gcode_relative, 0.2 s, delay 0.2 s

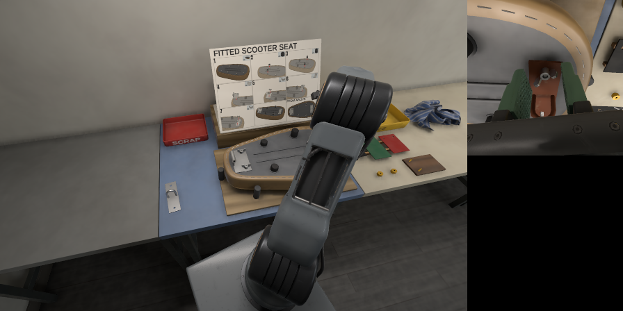R 371 -398 114, 0 0 -100, 1 -100 0, 38. Base. Camera 9 133 647, 58 -28 -77, -43 -90 0

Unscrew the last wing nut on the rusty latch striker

G91 G1 X-0.1 Y0.1 Z-0.6 A-0.3 B0.0 C-23.7 S38.1
